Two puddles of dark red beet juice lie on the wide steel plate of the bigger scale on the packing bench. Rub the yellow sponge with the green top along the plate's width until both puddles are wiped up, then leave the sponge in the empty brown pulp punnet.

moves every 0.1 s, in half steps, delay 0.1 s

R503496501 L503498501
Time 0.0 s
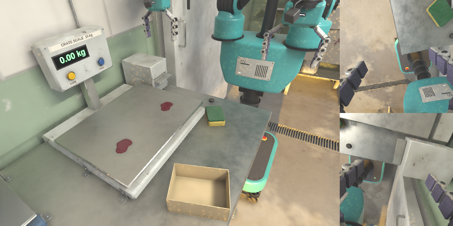C537 R490560456500600500416500555116e565454516 L585564388500600500417500555116e641454463

R512502493498504501500 L517498500
R524512480495512504500 L540496498
R544526459492524507500 L560496494
R563538442488534509500 L566496494
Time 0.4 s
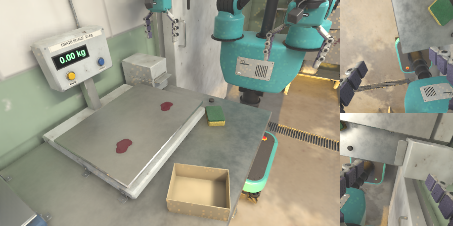C537 R491562454499600499418500558116e565454516 L588564388500600500417500555116e642454464

R577548428487540511500 L554498496
R583552421485544512500 L533498498
R584556419486546514500
R584556419486546514500
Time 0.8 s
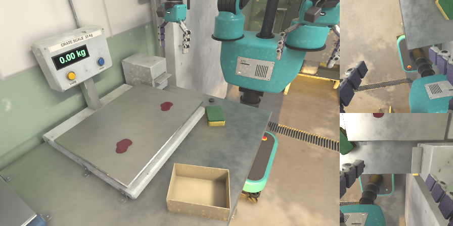C537 R503570443491599493433499575116e567454514 L596564387500600500417500555116e645453466

R584558418489546515500
R585558420489546515500
R587562420489546517500
R587564420491546516500
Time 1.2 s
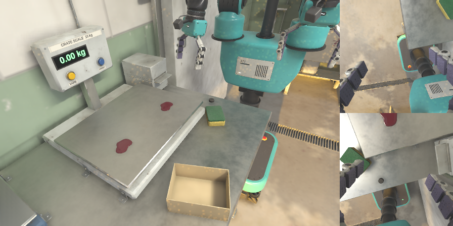C537 R516580430480598491455499589116e566455507 L596564387500600500417500555116e645453466

R587568420491546516500
R585570420494546517500
R584574423494546517500
R580576424496544517500
